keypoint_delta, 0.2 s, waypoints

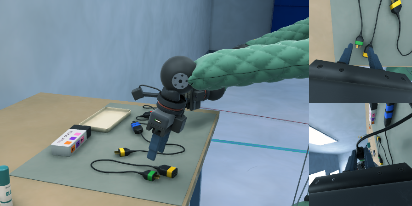R 67 339 1161, -78 0 -63, 0 100 0, 19. L 12 377 816, -23 97 11, 43 0 90, 41. Camera 458, 1 29 96, 100 -2 0

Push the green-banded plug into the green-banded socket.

R500500500500518500500480500 L498505494499501498501500497
